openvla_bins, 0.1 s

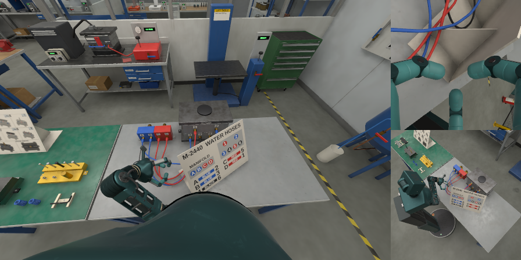R -131 182 619, 71 14 70, 66 23 -72, 33, tips 0 -24 137, 21 12 137, -23 13 136. Base. Camera 800, 0 -63 -78

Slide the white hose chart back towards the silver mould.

123 136 141 118 116 130 48 128 128 128 127 127 127 128 128 128 128 128 128
